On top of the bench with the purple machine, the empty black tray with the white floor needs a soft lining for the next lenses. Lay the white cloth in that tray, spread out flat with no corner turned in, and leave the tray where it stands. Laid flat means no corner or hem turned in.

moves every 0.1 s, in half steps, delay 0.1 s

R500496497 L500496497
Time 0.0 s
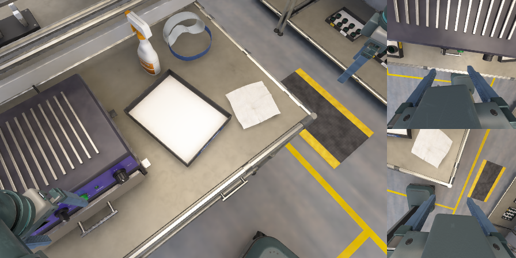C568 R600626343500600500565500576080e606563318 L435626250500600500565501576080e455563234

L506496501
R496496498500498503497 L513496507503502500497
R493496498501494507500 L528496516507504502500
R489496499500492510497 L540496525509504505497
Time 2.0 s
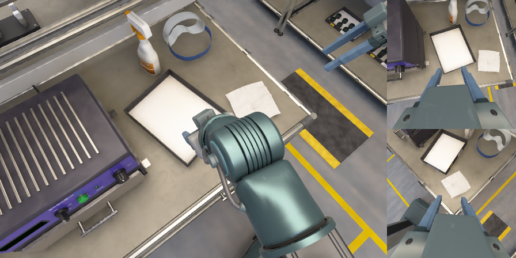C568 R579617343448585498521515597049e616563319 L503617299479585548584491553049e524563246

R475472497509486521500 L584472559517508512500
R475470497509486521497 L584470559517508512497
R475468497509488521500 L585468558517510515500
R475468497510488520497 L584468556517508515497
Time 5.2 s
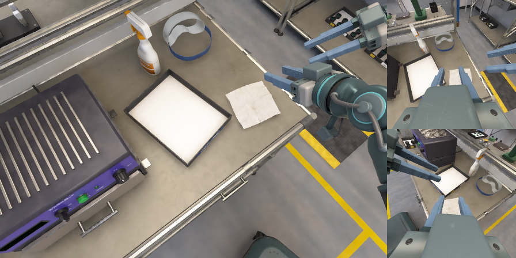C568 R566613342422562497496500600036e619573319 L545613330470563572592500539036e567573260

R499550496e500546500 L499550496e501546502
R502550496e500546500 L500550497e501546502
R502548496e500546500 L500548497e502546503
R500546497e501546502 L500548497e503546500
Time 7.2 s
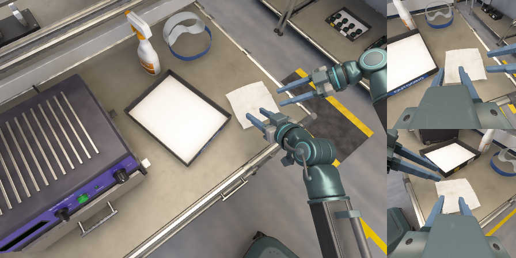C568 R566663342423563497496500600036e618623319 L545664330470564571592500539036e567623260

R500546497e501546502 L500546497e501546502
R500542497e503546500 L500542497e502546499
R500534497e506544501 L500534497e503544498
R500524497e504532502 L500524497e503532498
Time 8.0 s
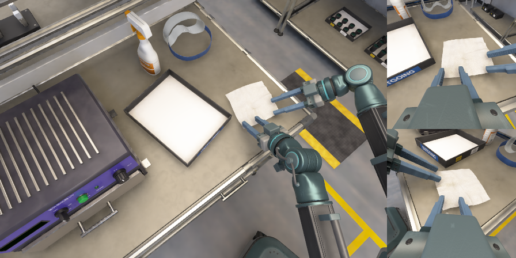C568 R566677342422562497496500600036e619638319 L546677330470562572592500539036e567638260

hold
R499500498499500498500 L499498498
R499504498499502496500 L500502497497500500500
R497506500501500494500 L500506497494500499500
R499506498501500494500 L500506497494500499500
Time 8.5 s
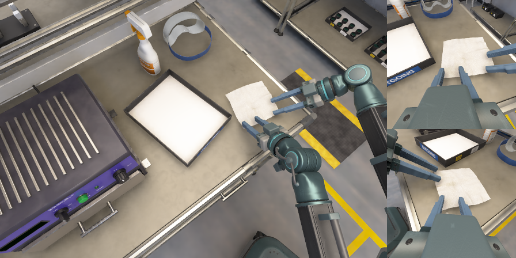C568 R566678342422563497496500600036e618638320 L545678330470563571592500539036e567638260

R498504501499500496500 L500506497496500498500
R499504498499500496500 L500506497496500498500
R499506498501500494500 L500506497496500498500
R500506497501500494500 L502506499496500498500
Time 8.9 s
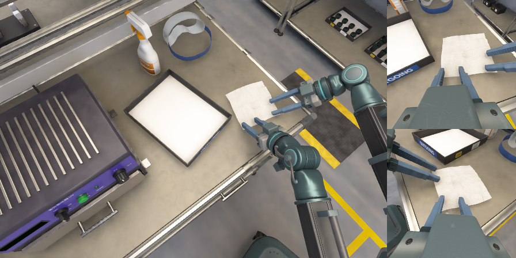C568 R565680343425566497496501600036e617638320 L546680330470566569592500539036e567638262

R500506497501500494500 L502504499496500498500
R500504497501500494500 L500504497496500498500
R500494497501500502500 L500496497500500500500
R499494498500500503500
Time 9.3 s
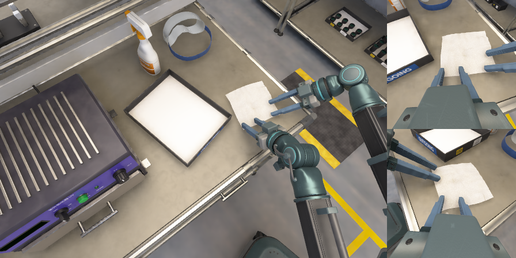C568 R565681343427569497496500600036e615638320 L546681330471568567592500539036e566638263

R499496498
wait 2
L499496498500500500500
L499498498
R500498497 L499500498499500498500
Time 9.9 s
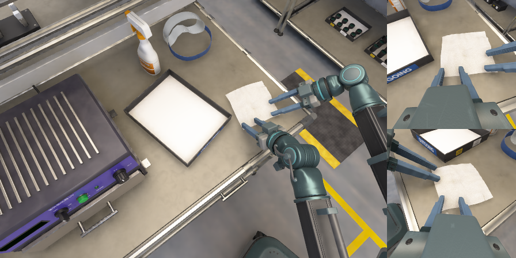C568 R565681343426568497496501600036e616638320 L546681330471568568592501539036e567638263

R500500497500500497500 L500500497
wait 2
R499498498500500500500
hold
R499498498500500500495 L500500497500500500495
R499498498502498499500
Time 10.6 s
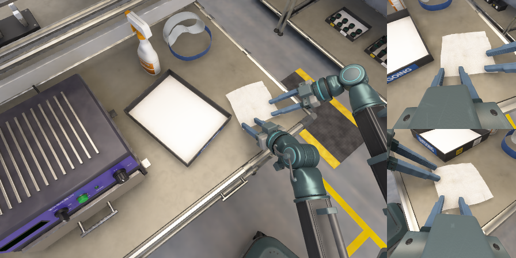C568 R565681343427568497496501600036e616638320 L546681330471568567592500539036e566638263

R499500498502498499490 L502500499497500500490
R499500498502500499490 L502500499497500500490
R499500498502500499490 L502500499499500498490
hold
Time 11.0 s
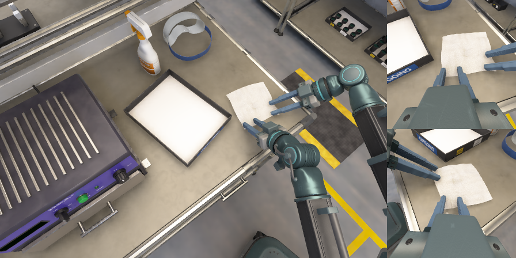C568 R565681342427568497496500600026e615638320 L546681330471568567592500539027e567638263

hold
hold
R499500498500500500497 L499500498498500501496
L500500500
R499500498500500500490 L501500502497500500490
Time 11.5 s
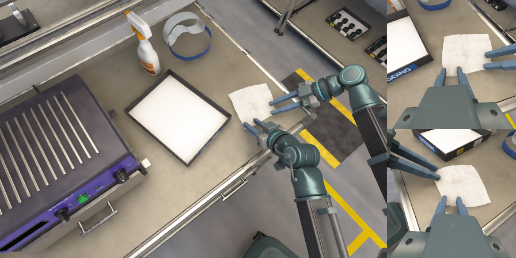C568 R565681342427568497495500600024e615638320 L546681330471568567592501539027e567638263

R498500497500500500490 L501500502499500498500
R496500498500500500493 L503500500499500498491
R496500498500500500493 L504500502499500498491
R496500498502500499495 L505500504497500500495
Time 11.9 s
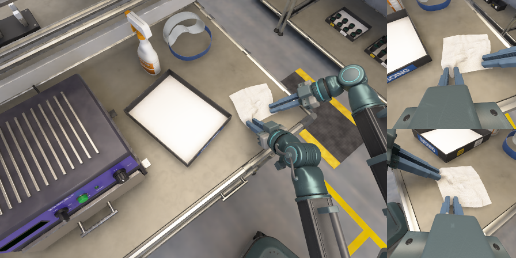C568 R565681342427568497495500600006e615638320 L547681331471568568592500539010e567638263

R494500495 L508500507
R494500495 L509500505
L509500505
R496500495
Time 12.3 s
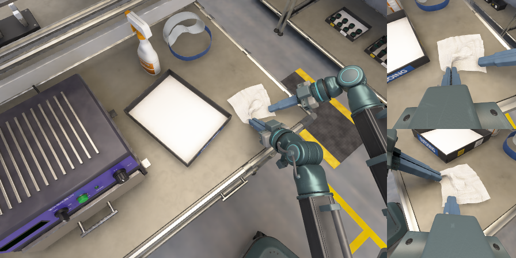C568 R564681342427568497495499600000e614638319 L548681332471568567592501539002e569638265

hold
L501500502
R497500500
hold
hold
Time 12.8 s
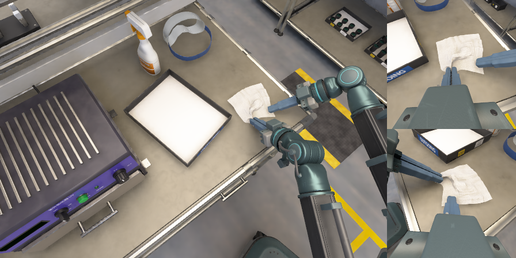C568 R564681341427568497495499600000e614638319 L549681332471568567592501539002e569638265

R499496498498500501500
R499494498500500503510
R497490500499500506506
R500486500499498506514 L501500502499500498500
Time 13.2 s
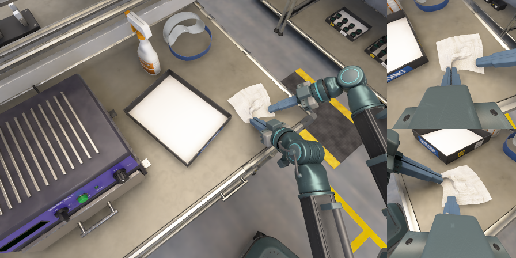C568 R563680341426567497495500600000e615638319 L549681332471568567592501539002e569638265

R501484502499494508500
R498484501499490508527
R495488504499486506500
R496492505500482503532
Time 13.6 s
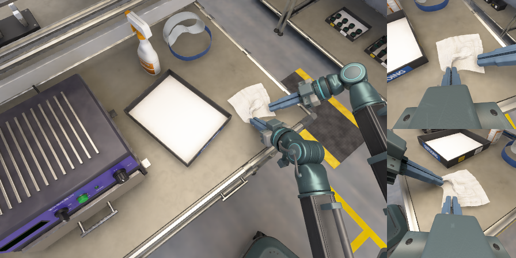C568 R563678342423563492490500600011e616638321 L549681332471568567592501539002e569638265

R496496505501480502500
R498498504500482500500
R497500502499486498500
R498500501500492497500 L502500499
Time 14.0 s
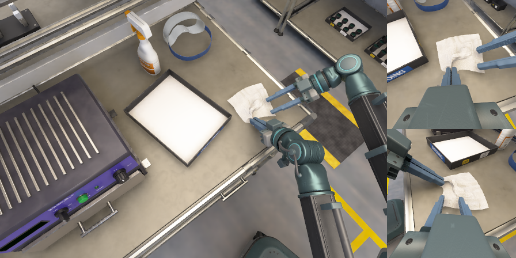C568 R563677343424563481476500597036e615638330 L549681332471568567592501539002e569638265

R499500498502496499500
hold
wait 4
R498498501
hold
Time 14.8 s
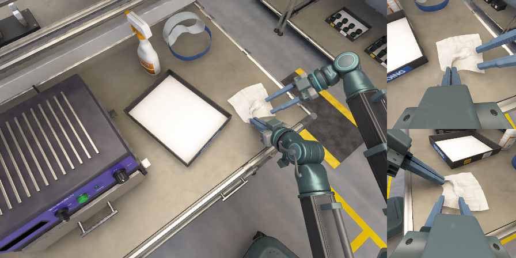C568 R563678343425563481475500597036e614638331 L549681332471568567592501539002e569638265

hold
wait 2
R500500497500500497500
R502504499
R502506499501500494500
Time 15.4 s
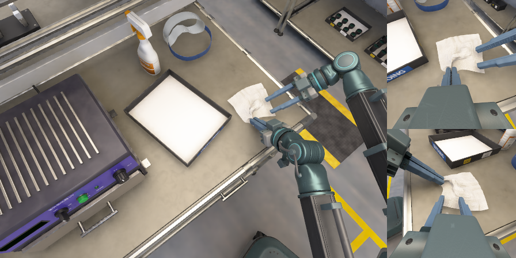C568 R563678343425564481475500597036e614638331 L549681332471568567592501539002e569638265

R502508499501500494500
R502508499502500493500
R500506497
R499506498502500496500
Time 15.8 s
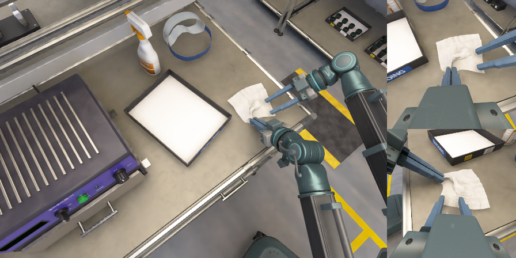C568 R563680343428567481475500597036e613638331 L549681332471568567592501539002e569638265

R499506498501500494500
R499506498501500494500
R499498498500500500500 L499498498500500500500
hold
